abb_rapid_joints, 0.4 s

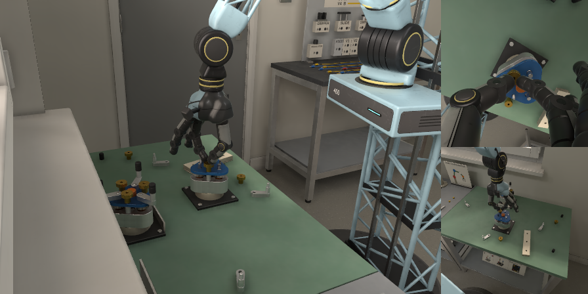R joints -25 32 -16 120 14 29 49, 607 107 138, 2 -2 -100, 63 -77 3, 2, tips 0 -12 176, 30 95 176, 0 13 179, -30 97 176. Torso joints 480. Base. Camera 792 1020 562, -21 -89 -40, -98 22 2
MoveAbsJ [-25.0,31.7,-15.9,120.3,14.5,28.8,49.4], vmax, fine, tool0;
g_MoveTo 1.6;
Set_thumb [0.0,-11.9,175.6];
Set_index [30.3,95.3,176.1];
Set_middle [0.0,13.1,179.0];
Set_ring [-30.3,97.3,175.5];
Set_torso [479.9];
Set_base [0.0,0.0,0.0];

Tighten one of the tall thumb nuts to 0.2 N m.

MoveAbsJ [-26.2,31.9,-17.1,120.1,15.2,29.2,52.4], vmax, fine, tool0;
g_MoveTo 0.0;
Set_thumb [0.0,14.3,160.8];
Set_index [30.3,94.6,176.5];
Set_middle [0.0,-29.7,152.2];
Set_ring [-30.3,95.4,175.5];
